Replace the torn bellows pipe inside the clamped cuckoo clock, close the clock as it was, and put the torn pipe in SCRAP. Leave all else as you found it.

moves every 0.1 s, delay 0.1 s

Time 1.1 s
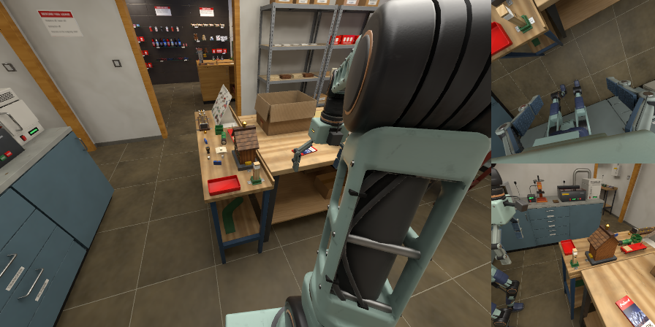C539 R564600366500600500600500510138e534509285

hold
R500497500
R500490500e500491500
R500482500e500482500
R500478500e500478500
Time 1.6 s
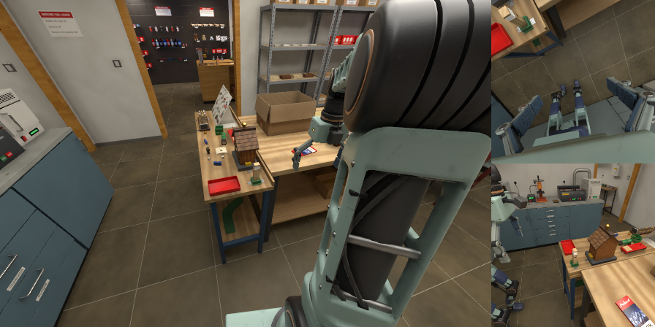C539 R564599366500600500600500510138e534509285

R500479500e500479500
R500482500e500480501
R500489500e500486501
hold
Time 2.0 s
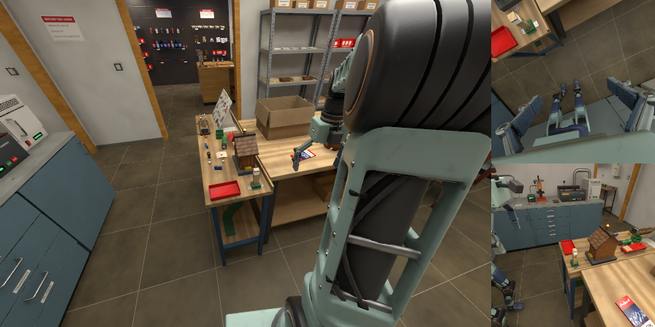C539 R564600366500600500600500510138e534509285

hold
hold
hold
hold
R500500500 B506499501
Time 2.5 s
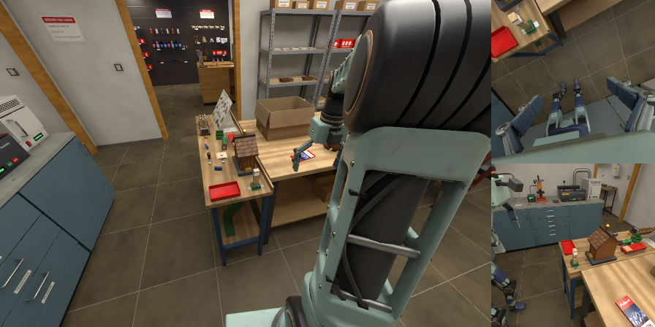C539 R564600366500600500600500510138e534509285

B517498504
B530498506
B541497508
B550496510
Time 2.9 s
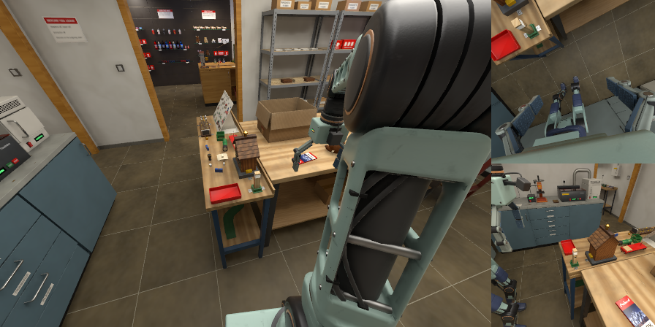C539 R564600366500600500600500510138e533509288

B557495512
B561495513
B563495513
B563495513
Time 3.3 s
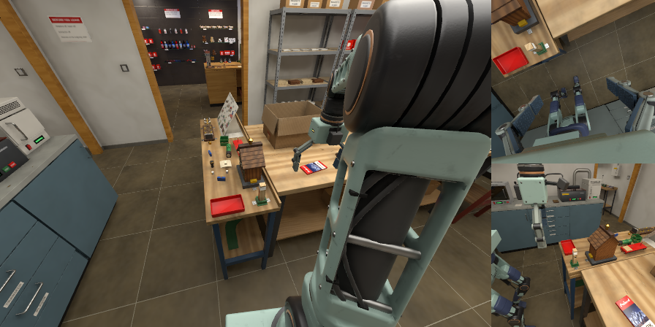C539 R564600366500600500600500510138e533509289

B560495512
B556495512
B548496510
B538497508
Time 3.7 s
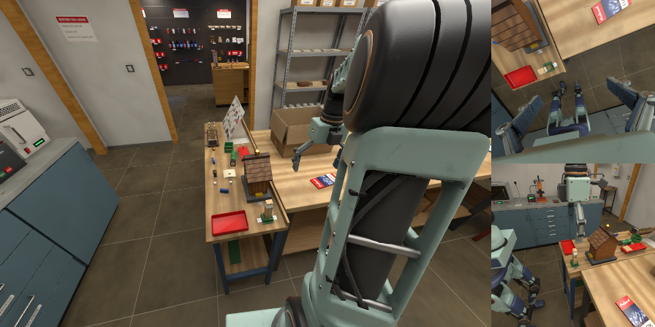C539 R564600366500600500600500510138e534509285

B527498506
B515499503
hold
hold
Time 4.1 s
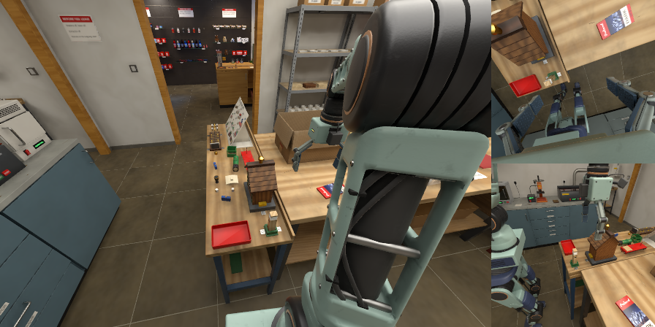C539 R564600366500600500600500510138e534509285

hold
hold
hold
hold
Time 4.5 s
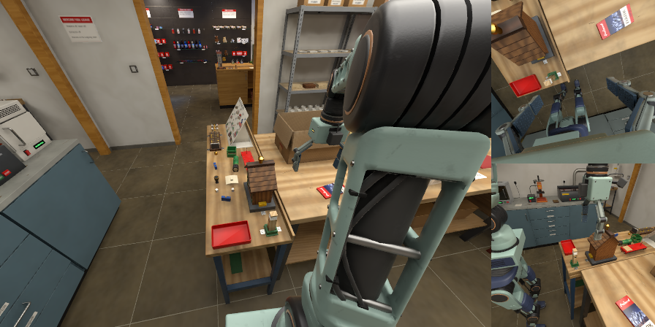C539 R564600366500600500600500510138e534509285

R494499505500511500460
R487498511500524500460
R479498517500537500460
R473497521500547500460
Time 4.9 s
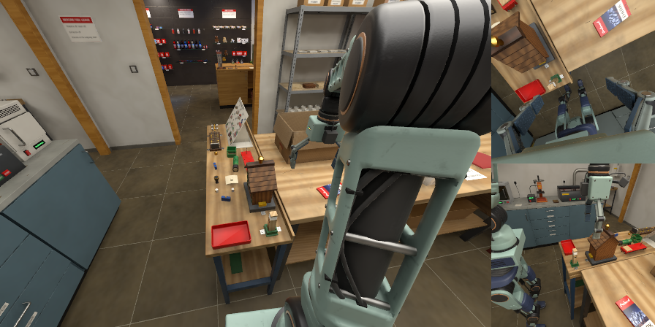C539 R558599370500600500597500477120e532509288

R471497523500553501460
R471497524500553501460
R471497524500554500460
R470497524500554500468
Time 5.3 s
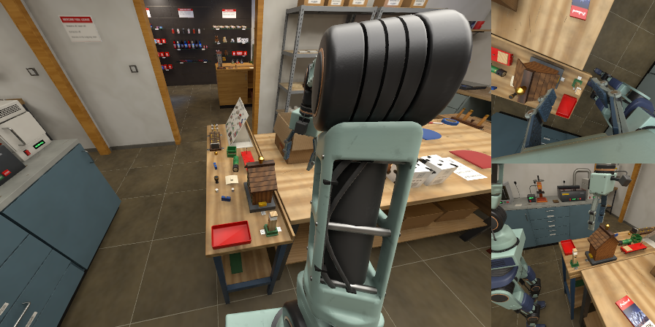C539 R547598379500600500559500419070e526513296

R470496524500554500500
R472496524500553500500
R471497524501553501500
R471497524501554500500
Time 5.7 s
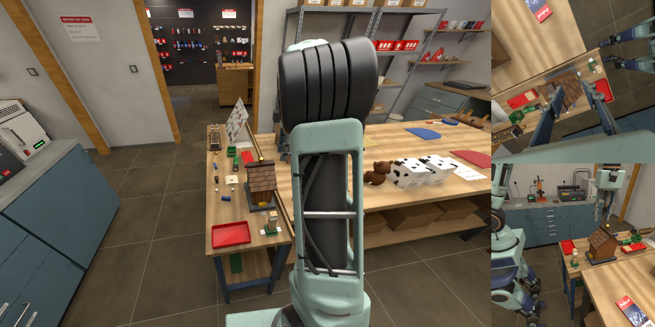C539 R533596391500600500471500404046e519518305

R471497524500554500500e477518521
R473497523500551500500
R478498518500540500500
R486498511500527500500
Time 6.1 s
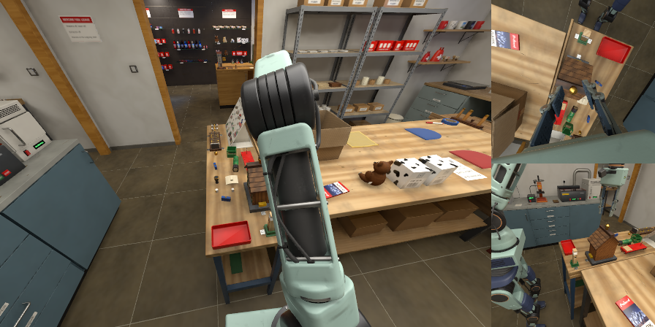C539 R522595400500600500418500443046e510526313

R493499505501515501500
R498500502
hold
hold
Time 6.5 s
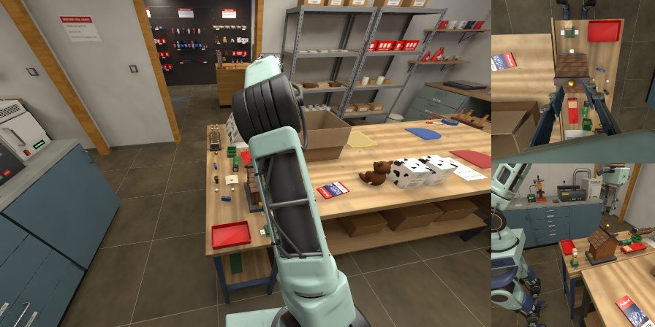C539 R519595403500600500408500460046e509527315

hold
R500510503500508500500
R500521507500517500500
R500532510499524500500
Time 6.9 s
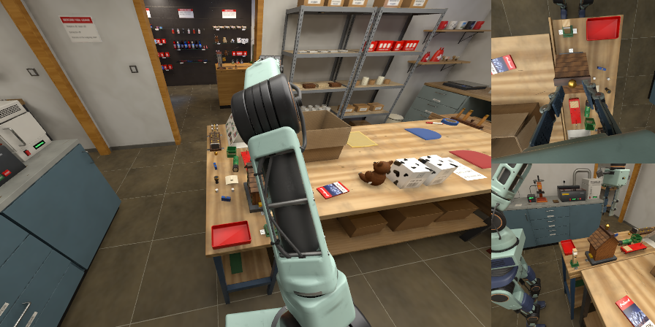C539 R519601404500600500403500476046e508529316

R501536512500528500500
R501532510500524500500
R500525506500515500500
R500519503500507500500
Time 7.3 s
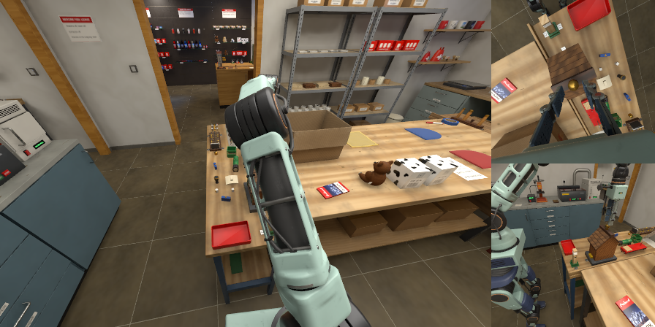C539 R520614408500600500400500506046e505535321

R500515500
R500509500
hold
hold
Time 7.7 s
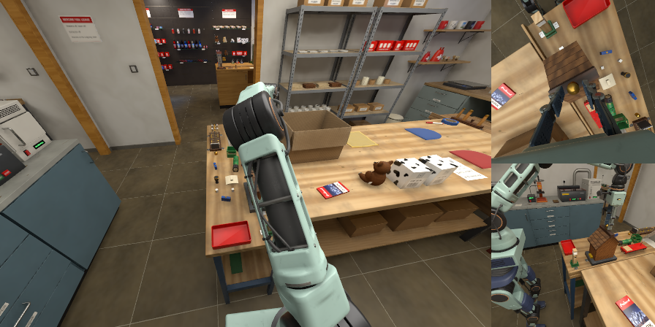C539 R520617408500600500400500506046e505536322

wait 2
R500499500500500500460
R500500500500500500460
R500500500500500500460
R500500500500500500466
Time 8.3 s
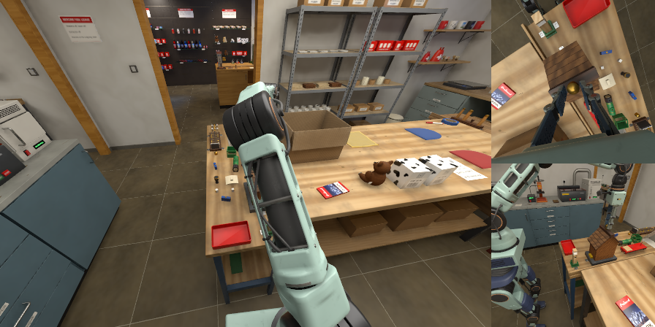C539 R519617408500600500400500506027e505536322

hold
hold
R500500500500497500500
R501500500501478500500
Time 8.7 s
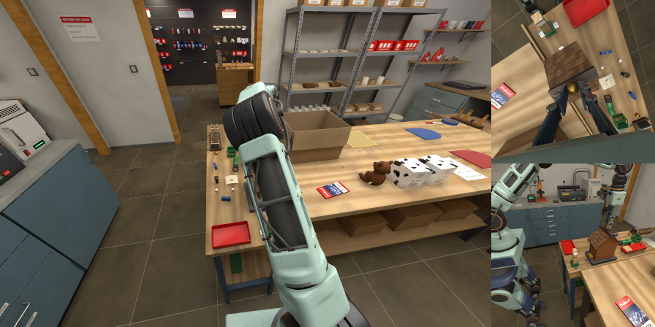C539 R519617408500600500400500500026e505536322

R501500500501457500500
R501500500501448500500
R501500500500447500500
R501500500500447499500
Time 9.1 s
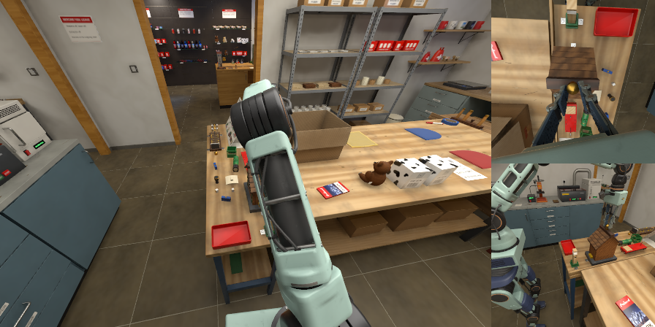C539 R519617408500600500422499438026e509534322

R502500500501446500500
R502500500501446500500
R502500501501447500500
R502500501501447499500
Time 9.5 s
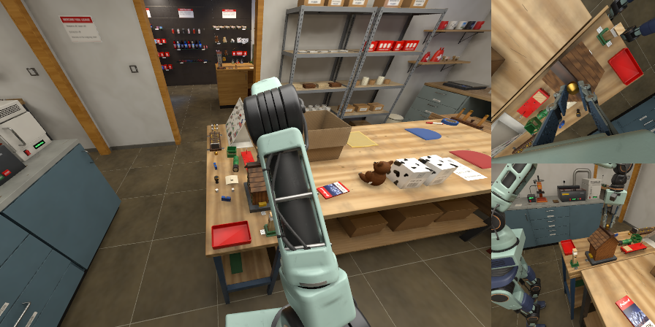C539 R519617408500600499502499400026e514532321

R503500501501446499500
R503500501501447500500
R503500502501447500500
R503500502501446500500
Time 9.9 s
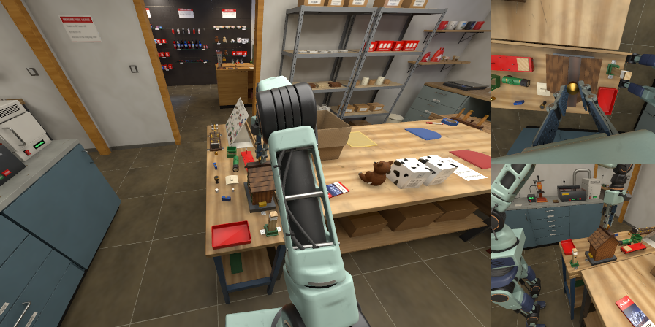C539 R519617408500600499566499425026e519531322

R502500502501446500500
R502500502501447500500
R502500503501447501500
R502500503501447501500
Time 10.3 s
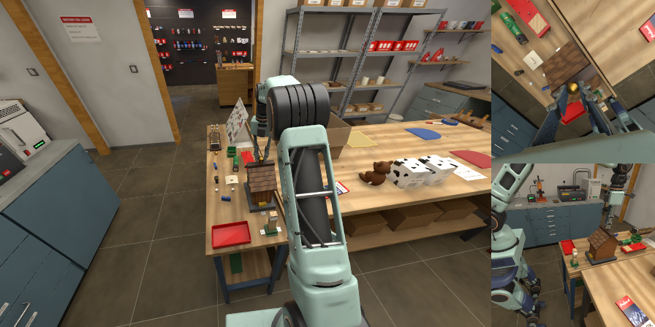C539 R519617408500600499600500497026e523530322

R502500503501447500500
R501500503501447501500
R501500503501446501500
R501500503501446501500
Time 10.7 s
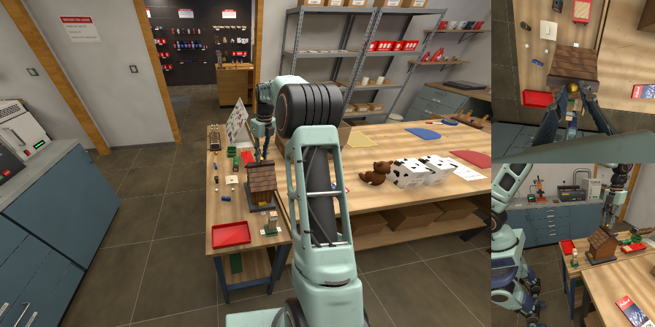C539 R519617408500600500563500578026e528530322

R501500502501447500500
R501500502500447500500
R501500502500447500500
R501500502500447500500
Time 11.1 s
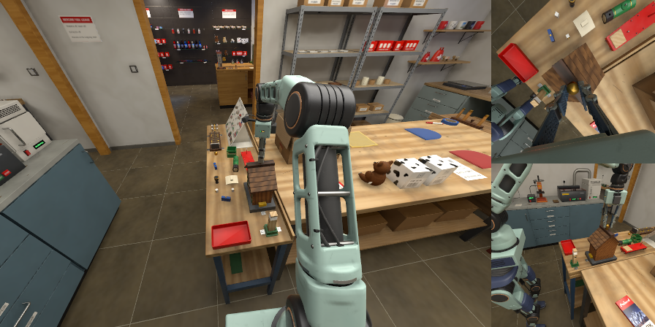C539 R520617408500600500487500599026e532530322

R501500501500447500500
R501500501500447500500
R501500501500446500500
R501500501500447500500
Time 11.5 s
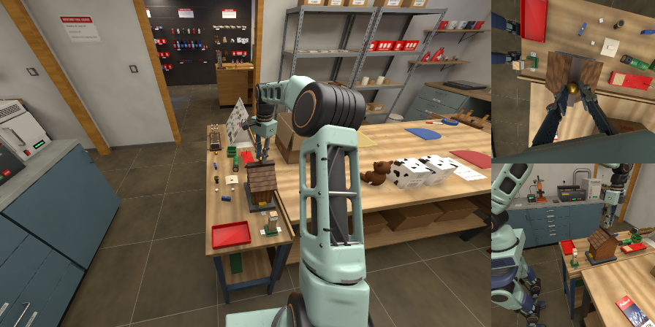C539 R519617408500600500426500567026e537531323

R501500500500447500500
R501500500500447500500
R502500500500450500500
R502500500500469500500
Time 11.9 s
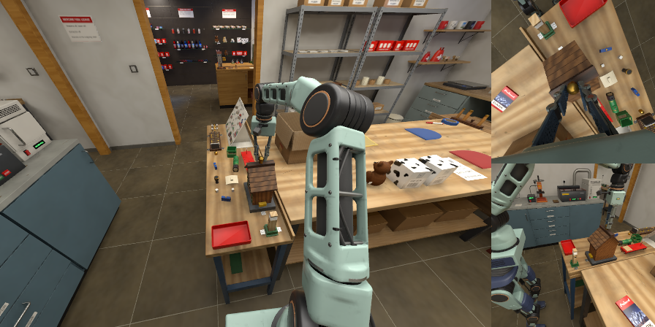C539 R519617408500600500400500494026e542533324

hold
hold
hold
R502500500500503500512
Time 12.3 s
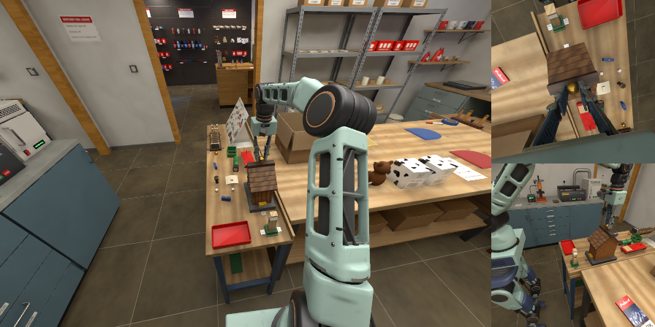C539 R519617408500600500401500484026e542533324

R502500500500507500500
R502500500500517500500
R500501500500528500500
R499500500500540500500
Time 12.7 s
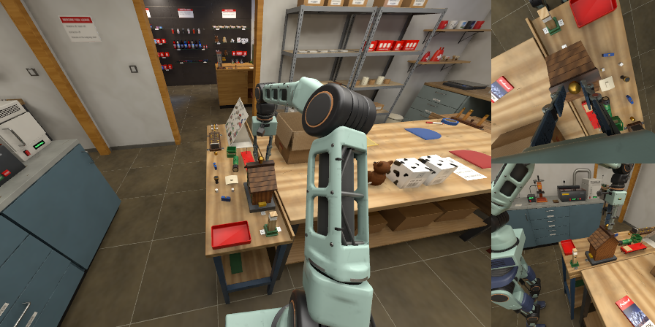C539 R520617408500600500400500509038e541532324

R499500500500550500500
R500500500500553500500
R500500500500554500500
R500500500500554500500
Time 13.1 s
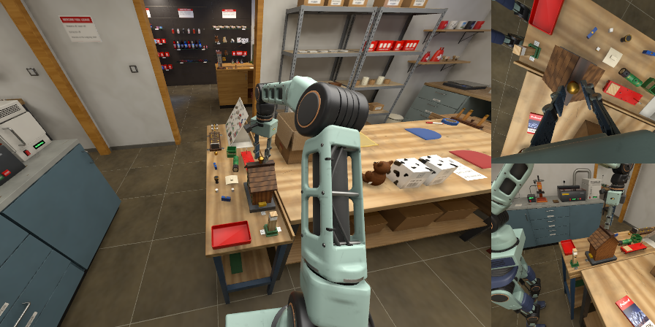C539 R520617408500600500445500584038e536531323

R500500500500555501500
R500500500500554501500e486498498
R500500500500554500500
R499500500500554500500
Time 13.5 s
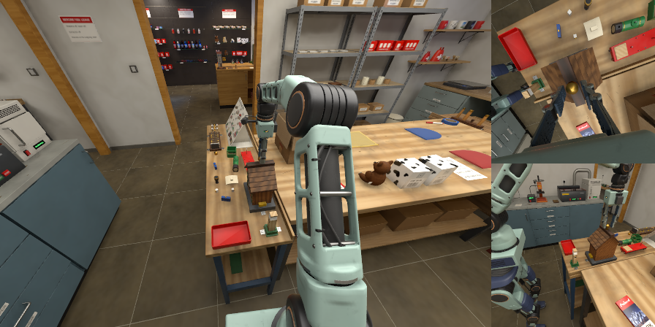C539 R520617408500600501525500597038e531530322

R500500499499554500500
R500500500499554500500
R499500500500555500500
R500500500500555500500
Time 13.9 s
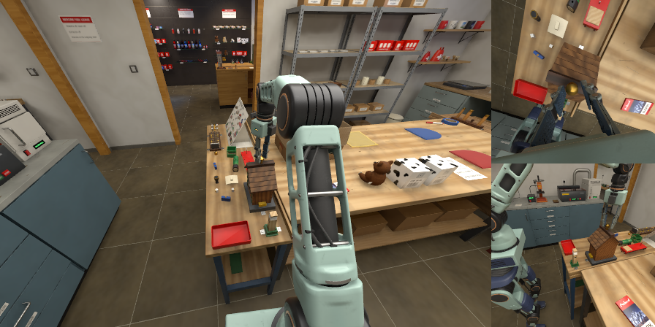C539 R520617408500600500588500547038e526530321

R500500500500554500500
R500500500500554500500
R499500500499555500500
R500500500499554500500
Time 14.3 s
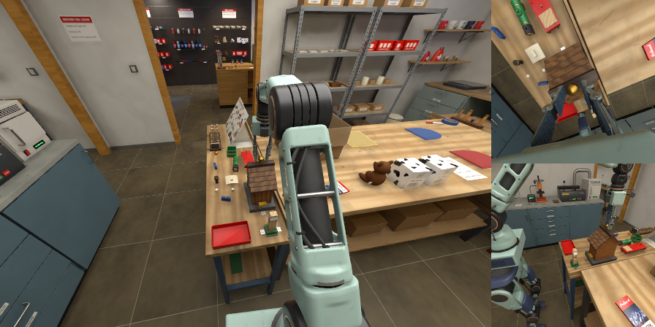C539 R519617408500600500597500477038e521530321

R501501500500554500500
R500501500500555500500
R499500500500555500500
R500500500500554500500
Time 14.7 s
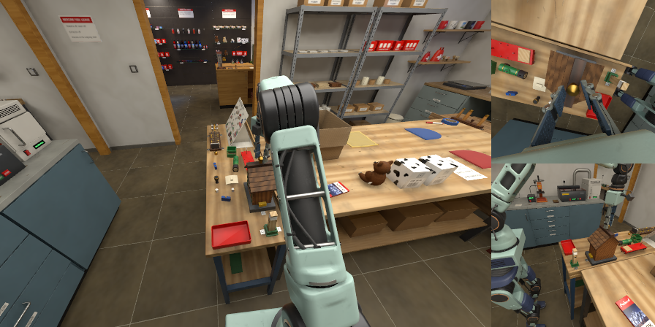C539 R519617408500600500548500412038e517531321

R500500500500553500500
R500500500500554500500
R500500500500554500500
R500500500500554500500
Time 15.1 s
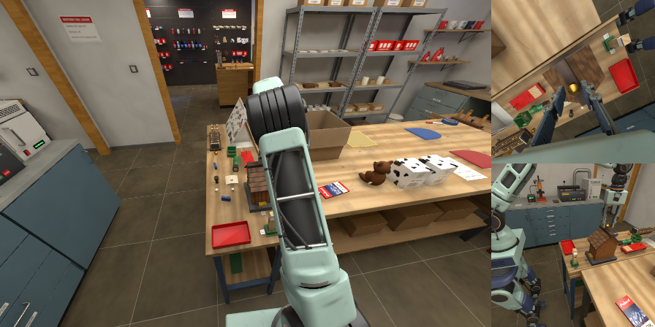C539 R520617408500600500468500405038e512532321

R500500500499554500500
R500500500499555500500
R500500500500555500500
R499500499500554500500
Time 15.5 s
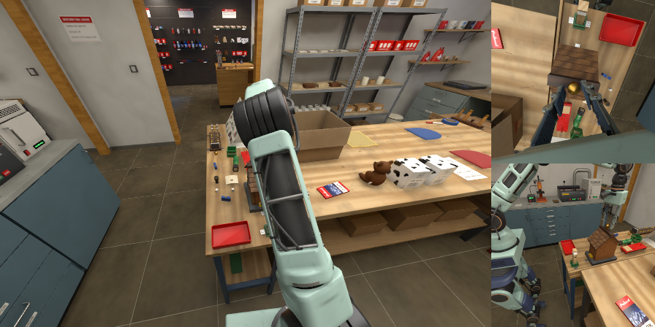C539 R520617408500600500409500459038e508534321

R499500500500551500500
R500500501500531500500
R500501500500510500500
hold
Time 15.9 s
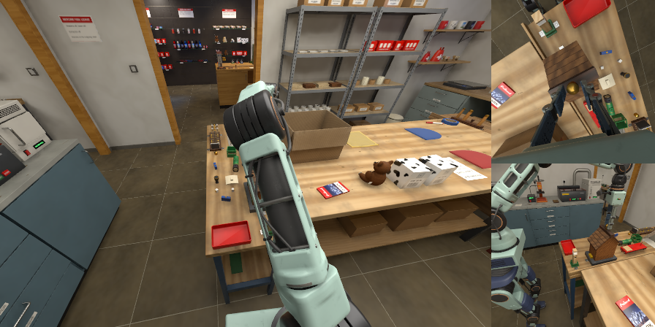C539 R519617408500600500400500507038e505535321

R500500500500500500500
hold
R501500500500499500462
R501500500500497500500
R500500500500494500500
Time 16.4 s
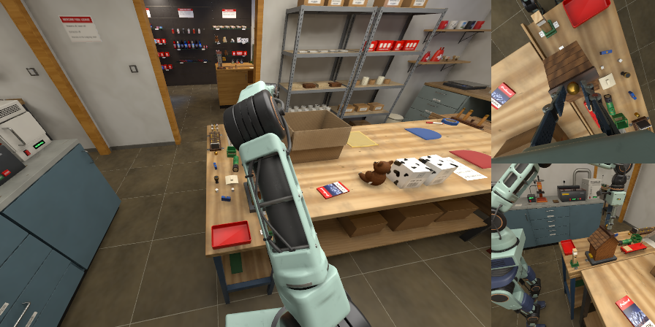C539 R519617408500600500400500504027e505535322

R500500500500484500500
R501500500500472500500
R501500500500460499500
R501500500500450500500
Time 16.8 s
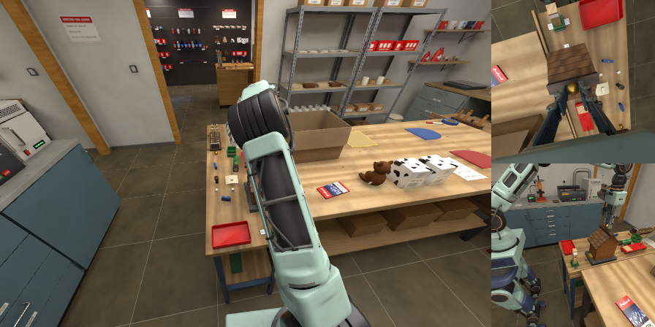C539 R519617408500600500410500456026e508534322

R501500500500447500500
R502500500501446500500
R502500500501446500500
R502500501501445500500e508497500
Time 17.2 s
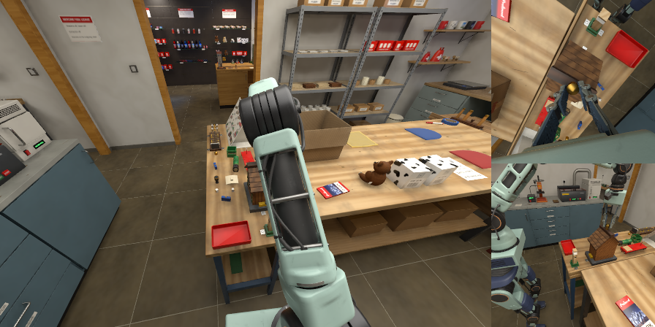C539 R519617408500600500471500404026e512532321

R502500501500445500500
R502500501501445500500
R502500501501445500500
R502500502501446500500
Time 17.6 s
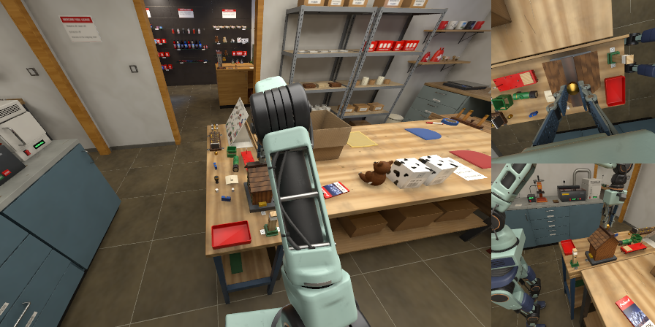C539 R519617408500600500543500410026e516531321

R502500502501446500500
R502500502501446500500
R502500502501446500500
R502500502501445500500
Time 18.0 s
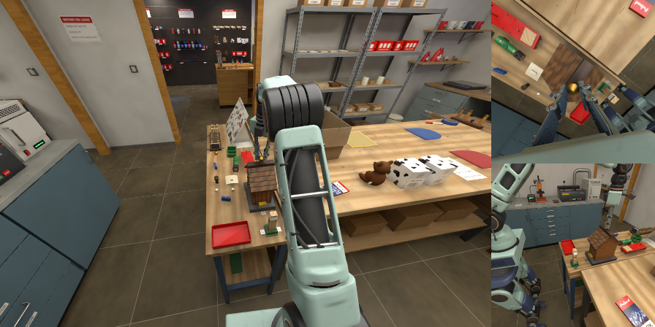C539 R519617408500600499598500480026e521530321

R502500503501445500500
R502500503501446501500
R502500503501446501500
R501500503501446500500
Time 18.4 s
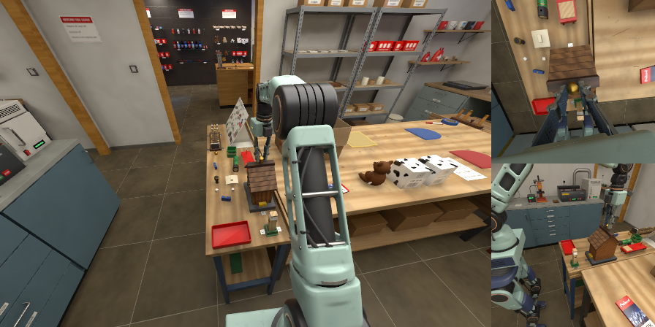C539 R519617408500600500581500559026e526530322

R501500502501445500500
R501500502501446500500
R501500502500446500500
R501500502500446500500
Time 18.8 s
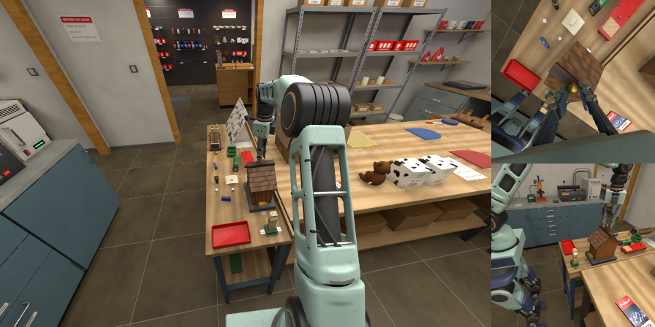C539 R519617408500600500522500598026e531530322

R501500502500446500500
R501500501500446500500
R501500501500446501500
R501500501500446500500
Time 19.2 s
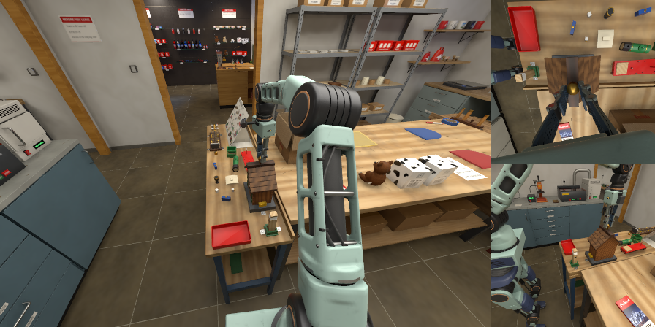C539 R519617408500600500435500576026e535531323

R501500501500445500500
R501500500500445500500
R502500500500445500500
R502500500500450500500
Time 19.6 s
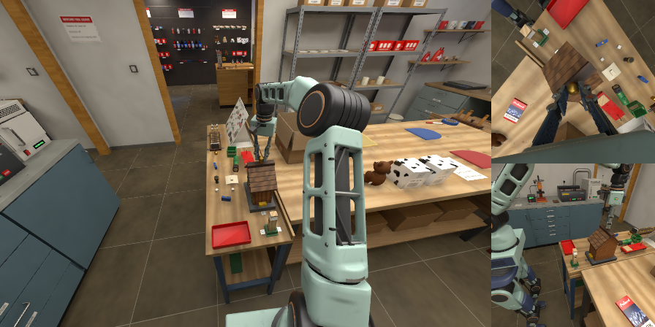C539 R519617408500600500400500503026e540532323

R502500500500469500500
R502500500500489500500
hold
hold
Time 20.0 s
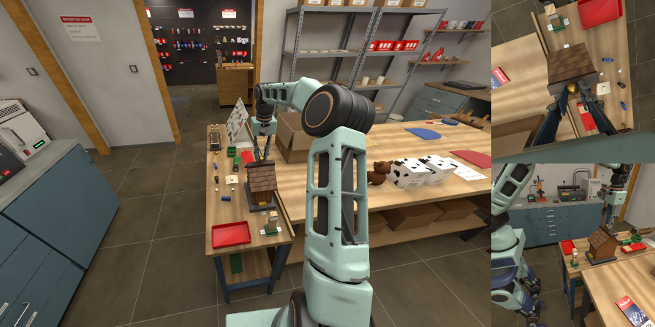C539 R519617408500600500401500484026e542533324

R502500500500503500512
R502500500500507500500
R502500500500517500500
R500500500500528500500
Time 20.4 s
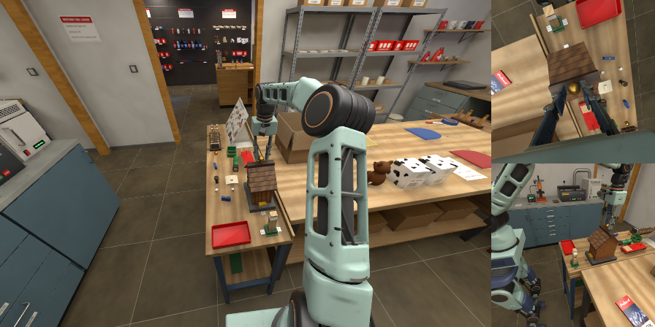C539 R520617408500600500400500497038e541533324

R499500500500541500500
R499500500500550500500
R499500500500554500500
R500500500500554500500
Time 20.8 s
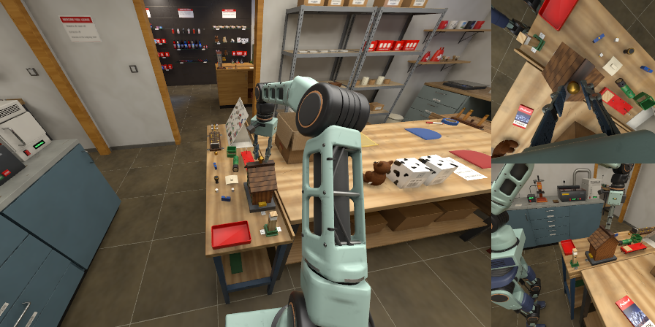C539 R519617408500600500422500563038e537531323

R500500500500554500500
R500500500500554500500
R500500500500554500500
R500500500500554500500
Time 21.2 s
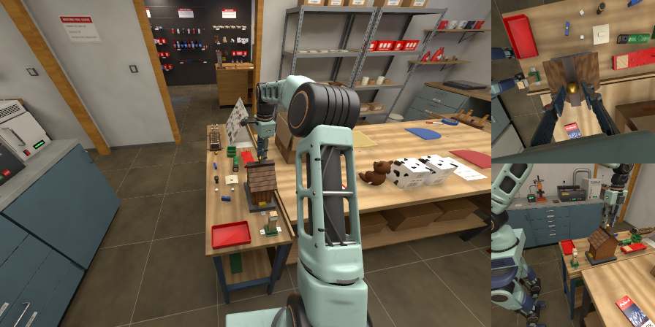C539 R520617408500600500493500600038e532530322

R500500500500554500500
R499500500500554500500
R499500500500554500500
R500500500500555500500
